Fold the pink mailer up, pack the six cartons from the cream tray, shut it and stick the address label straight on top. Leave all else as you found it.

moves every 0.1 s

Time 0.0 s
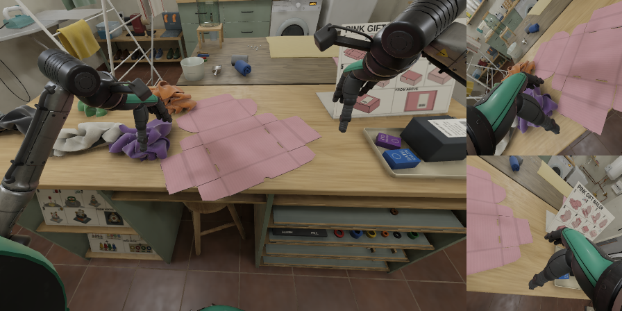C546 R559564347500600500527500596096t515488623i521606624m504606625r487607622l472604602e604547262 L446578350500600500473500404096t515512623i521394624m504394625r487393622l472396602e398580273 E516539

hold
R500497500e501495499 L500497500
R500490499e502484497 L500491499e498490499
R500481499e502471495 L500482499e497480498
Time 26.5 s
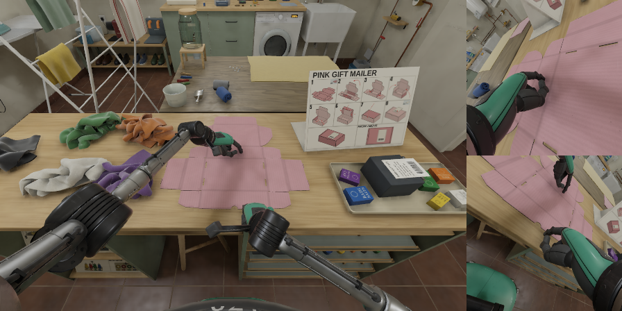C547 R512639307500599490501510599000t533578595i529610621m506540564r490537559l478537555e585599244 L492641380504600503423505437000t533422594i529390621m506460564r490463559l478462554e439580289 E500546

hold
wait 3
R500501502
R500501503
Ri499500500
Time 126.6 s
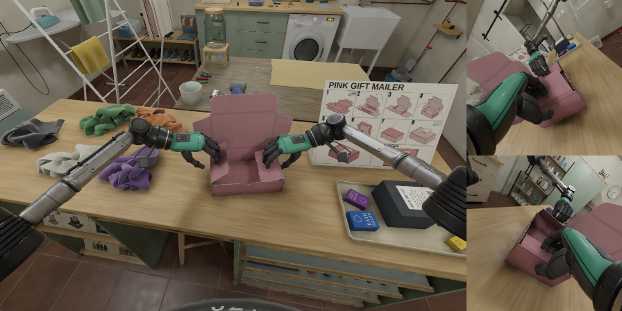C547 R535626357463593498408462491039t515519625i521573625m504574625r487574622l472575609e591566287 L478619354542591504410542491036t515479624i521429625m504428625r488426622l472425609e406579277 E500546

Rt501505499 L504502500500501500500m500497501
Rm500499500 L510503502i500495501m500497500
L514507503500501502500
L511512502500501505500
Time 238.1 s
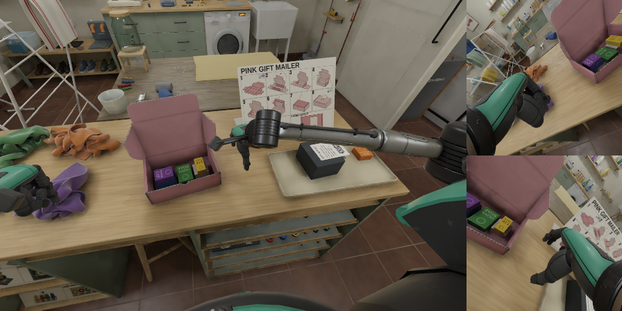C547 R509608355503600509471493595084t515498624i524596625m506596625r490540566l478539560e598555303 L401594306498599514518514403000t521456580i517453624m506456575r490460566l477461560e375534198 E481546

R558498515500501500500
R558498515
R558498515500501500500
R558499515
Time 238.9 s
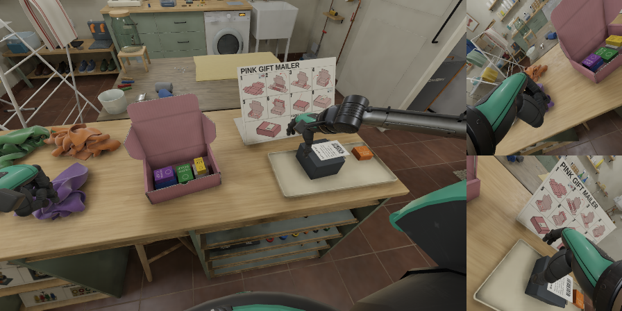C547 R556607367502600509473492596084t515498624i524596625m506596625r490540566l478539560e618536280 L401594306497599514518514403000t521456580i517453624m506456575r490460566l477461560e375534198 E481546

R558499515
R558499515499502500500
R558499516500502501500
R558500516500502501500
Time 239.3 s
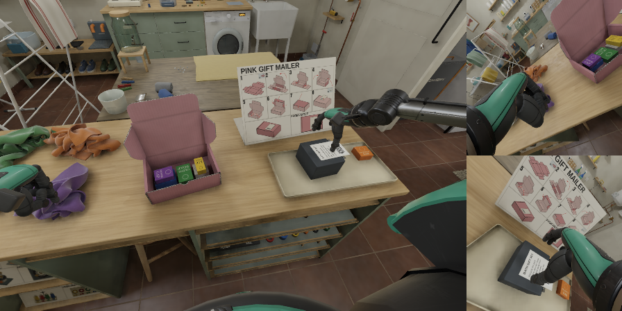C547 R579606373502600508475493597084t515498624i524596625m506596625r490540566l478539560e620530275 L401594306497599514518514403000t521456580i517453624m506456575r490460566l477461560e375534198 E481546

R559501515
R558501515500502500500
R558502515500502500500
R557505515500503501500
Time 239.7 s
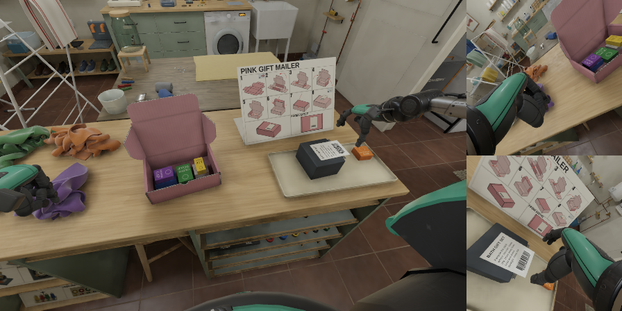C547 R602607379501600508478493597084t515498624i524596625m506596625r490540566l478539560e620530274 L401594306497599514518514403000t521456580i517453624m506456575r490460566l477461560e375534198 E481546

R557508515500503501500
R553517513500504501500
R545529511500504501500
R531530508500504501500
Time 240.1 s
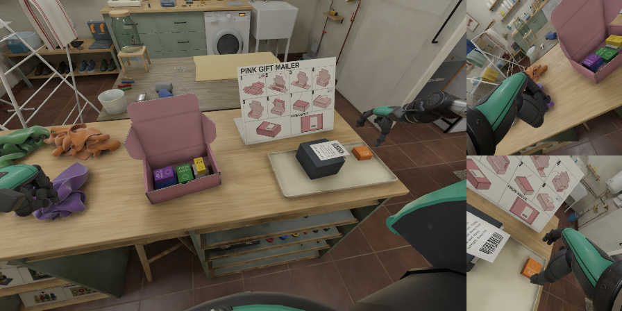C547 R623613384499600507483493598084t515498624i524596625m506596625r490540566l478539560e618537280 L401594306497599514518514403000t521456580i517453624m506456575r490460566l477461560e375534198 E481546

R515518504
hold
hold
hold
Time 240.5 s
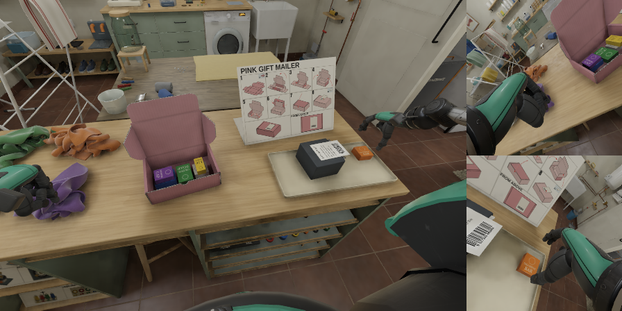C547 R627618385499600507485492599084t515498624i524596625m506596625r490540566l478539560e616540283 L401594306497599514518514403000t521456580i517453624m506456575r490460566l477461560e375534198 E481546

hold
hold
R500501500
R499501500
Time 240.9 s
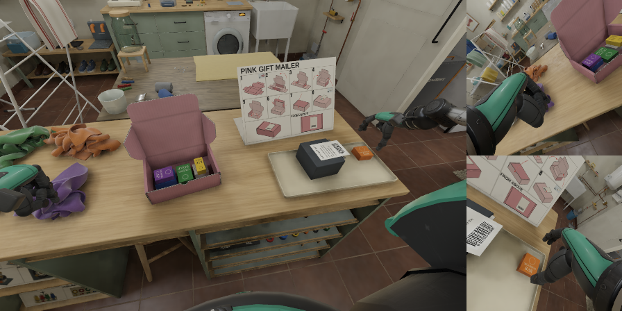C547 R627618385499600508485492599084t515498624i524596625m506596625r490540566l478539560e616540283 L401594306497599514518514403000t521456580i517453624m506456575r490460566l477461560e375534198 E481546

hold
hold
hold
R501507499t500503500i500497500m500497500
R502514498501500500500t500509500i500491500m500492500
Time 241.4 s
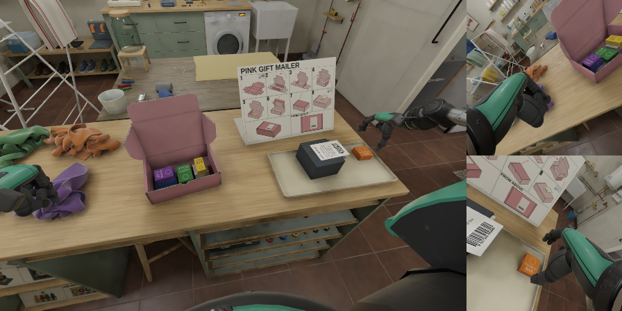C547 R627619385499600508485492599082t515498624i524596625m506596625r490540566l478539560e616540283 L401594306497599514518514403000t521456580i517453624m506456575r490460566l477461560e375534198 E481546

R503519497t500504500i500498500m500498500
R503518497502500500500t501517500i499492500m500492499r500500498l501500498
R503518498t500503500i500496500m500496500r500501500l501500500
R502518498502500500500t500502500i500495500m500495500r500500501
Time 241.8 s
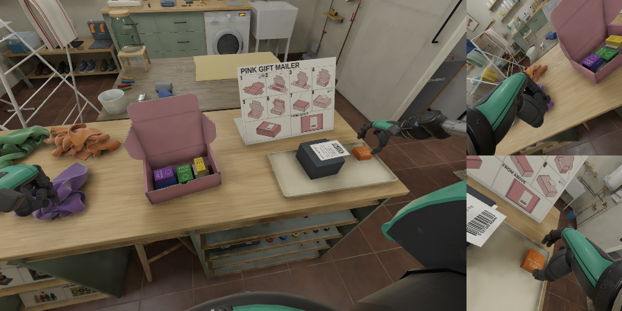C547 R628626384499600510484490598061t516511625i523587625m506587625r490540565l479539559e615543284 L401594306497599514518514403000t521456580i517453624m506456575r490460566l477461560e375534198 E481546

R502518498t500509499i500494500m500494500r499500500l500499500
R501517499t500499500i500499500m500499500r500500501l500499500
R500517500
R500516500
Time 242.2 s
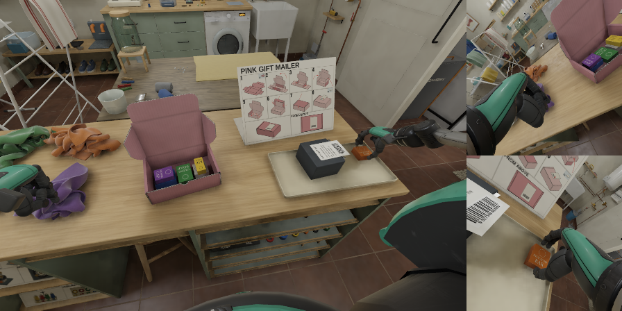C547 R628633384498599511484489598059t515511625i523584625m506585625r490540566l479539559e614547286 L401594306497599514518514403000t521456580i517453624m506456575r490460566l477461560e375534198 E481546

R499511500l500501500
R500504500
hold
Rr500500499
hold
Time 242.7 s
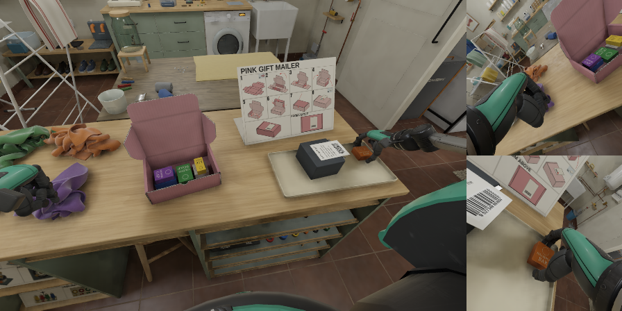C547 R628636384499599511484489598062t515508625i523585625m506585625r490540566l479539559e613549286 L401594306497599514518514403000t521456580i517453624m506456575r490460566l477461560e375534198 E481546

hold
Rt500502500i500497500m500497500
Rt500508500i500492500m500492500
Rt500511500i500488500m500488500
Rt500503500i500498500m500498500
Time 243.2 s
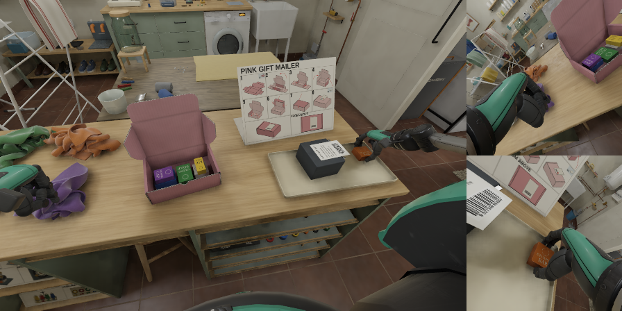C547 R628636384499599511484489598049t515514625i524578626m506578626r490540566l479539559e613549286 L401594306497599514518514403000t521456580i517453624m506456575r490460566l477461560e375534198 E481546

Rt501516497i499493499m500494498r500500498l500500499
Rt502532492i499487497m500488496r500500497l500500497
Rt503540487i498480495m499481494r500500497l501500497
Rt503538488r500500497
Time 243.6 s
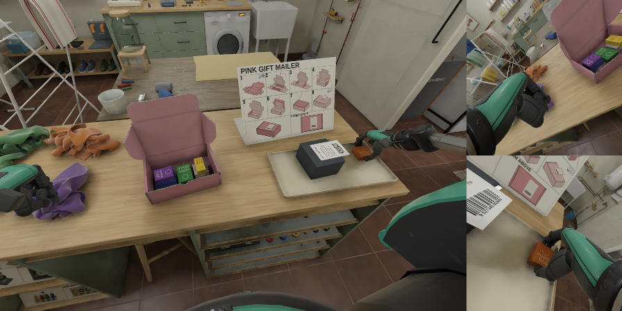C547 R628636384499599511484489598046t515517624i523578625m506578625r490540563l479539557e613549286 L401594306497599514518514403000t521456580i517453624m506456575r490460566l477461560e375534198 E481546

Rt504540487i498477495m499478494r500500497l501501498
Rl500500498
Rm500479494r500500497l500500498
Rt503538488i499480496m500481494l500500498
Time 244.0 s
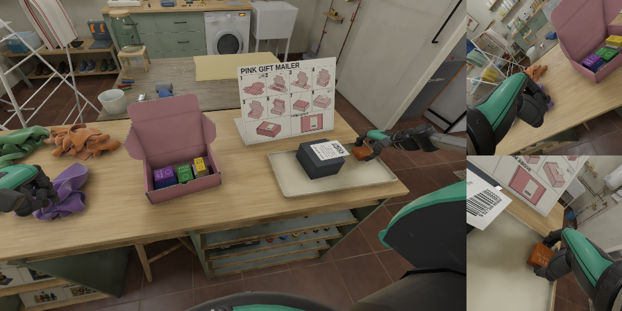C547 R628636384499599511484489598046t515516625i523577625m506577625r490540560l479540554e613549286 L401594306497599514518514403000t521456580i517453624m506456575r490460566l477461560e375534198 E481546

R500490500t503533491i499482497m500484496r500501497l500501498
R500473500t502531492i499484497m500485496l500501498
R497456499t502529492i499485497m500486496l500501498
R491447497500498501500t502527493r499501499
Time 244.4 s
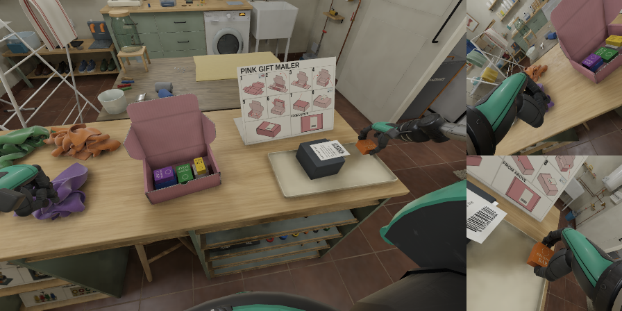C547 R627625383499599511484489598046t515516624i524577625m507577625r490541557l478541552e615543283 L401594306497599513518514403000t521456580i517453624m506456575r490460566l477461560e375534198 E481546

R479449494500497501500t502526494i499486498m499487497r499501499l500501499
R466458492500497500500t502528493
R454471489500497500500t502531492i498484497m499485496r500501499
R447481488500497501500
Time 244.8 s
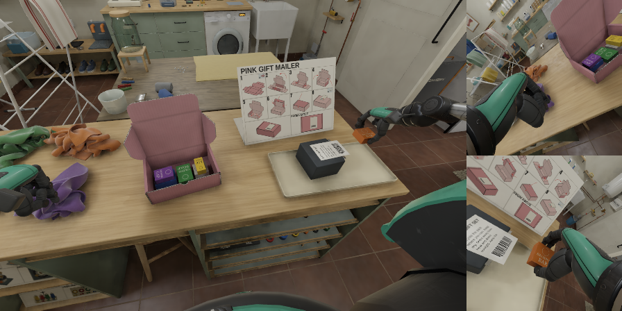C547 R613610380499599511480489597046t515516624i523577625m506577625r490542556l478542551e620531276 L401594306497599514518514403000t521456580i517453624m506456575r490460566l477461560e375534198 E481546

R444488486499497501500t503532491i498483496m500484495r500501499
R443492486t503533491
R443494486i499482497e501496496
R442497486500498501500t503534490m499484495
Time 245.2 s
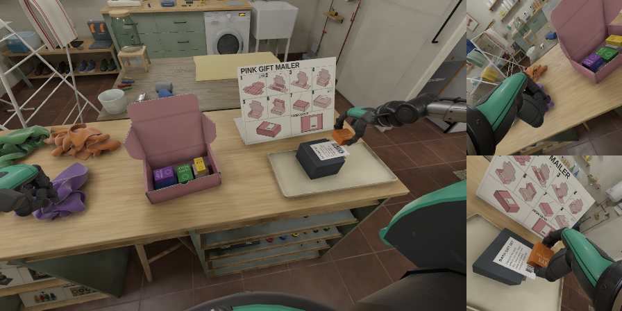C547 R591606375498599510478489597046t515516624i524577625m506577625r490543556l478542551e620526273 L401594306497599513518514403000t521456580i517453624m506456575r490460566l477461560e375534198 E481546

R442497487
R443499486
R443499486500499500500t503533491i498483496
R443500486500498500500t503532492m500485496
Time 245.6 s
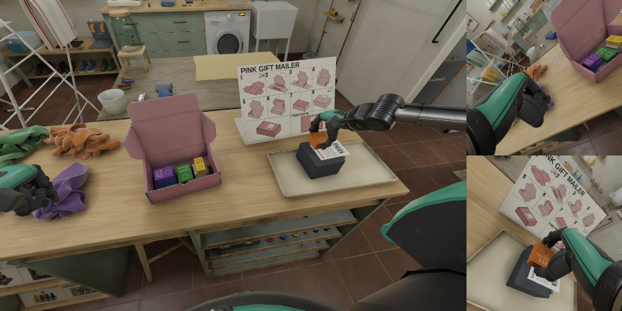C547 R568606369498599511476489596046t515516624i523577625m506577625r490543556l478542551e620529275 L401594306497599514518514403000t521456580i517453624m506456575r490460566l477461560e375534198 E481546

R443500486
R443501486499498501500t502531492i499484497
R443501486
R443501486t502530492i499485497m500486496
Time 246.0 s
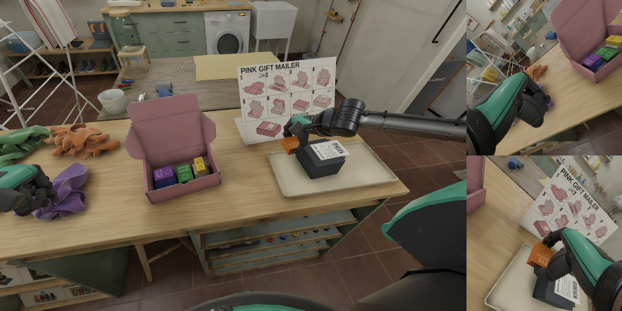C547 R545606364497599510474490596046t515516624i523577625m506577625r490543556l478542551e617537281 L401594306497599514518514403000t521456580i517453624m506456575r490460566l477461560e375534198 E481546

R443502486500499500500t502530493
R443502486500498500500
R443501486e475531527
R443501486500498500500e471530527
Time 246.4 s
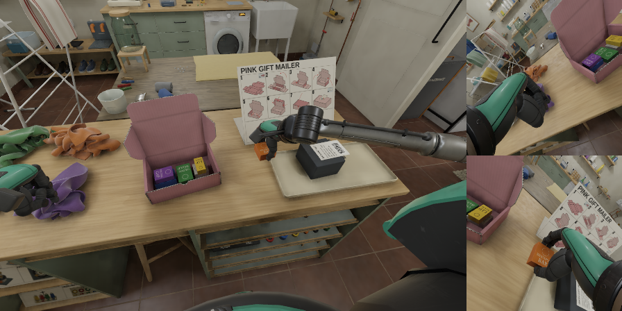C547 R522607358497599510473490596046t515516624i524577625m507577625r490543556l478542551e609550291 L401594306497599514518514403000t521456580i517453624m506456575r490460566l477461560e375534198 E481546

R443501486e466530527
R443502485500498500500t503531492
R444501485501498500500
R444501484t503533491i499484497m499485496
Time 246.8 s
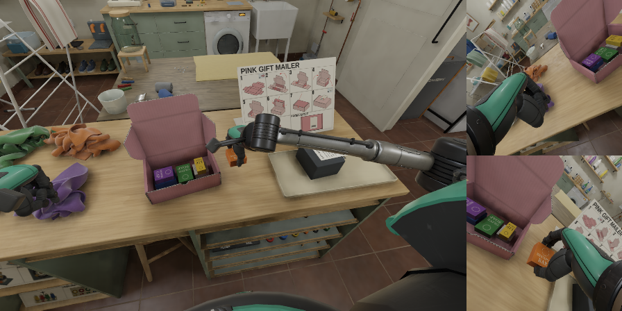C547 R500608353497599510470489595046t515516624i524577625m507577625r490543556l478542551e595562302 L401594306497599513518514403000t521456580i517453624m506456575r490460566l477461560e375534198 E481546

R444502483500499500500t503534491i499483497m499484496
R443503484500499500500e450520518
R444505488500499500500e448515515
R443506493500498500500t503533491e447513512
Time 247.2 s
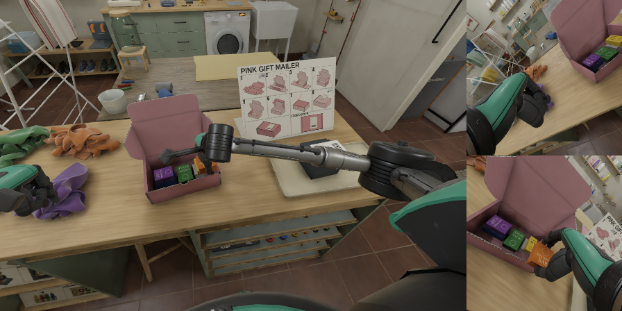C547 R477610347497599510469490594046t515516624i524577625m506577625r490543556l478542551e575571309 L401594306497599514518514403000t521456580i517453624m506456575r490460566l477461560e375535198 E481546

R446509504e448510508
R452514517e453506506
R466513522501499501500t503532492i498484497m499485496
R483508514
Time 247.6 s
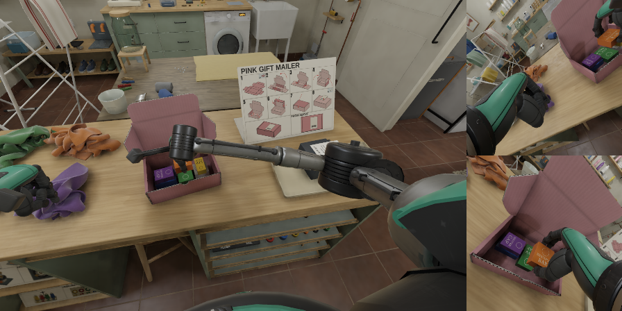C547 R460615353497599510467490594046t515516624i524577625m506577625r490543556l478542551e556574311 L401594306497599513518514403000t521456580i517453624m506456575r490460566l477461560e375534198 E481546

hold
hold
hold
hold
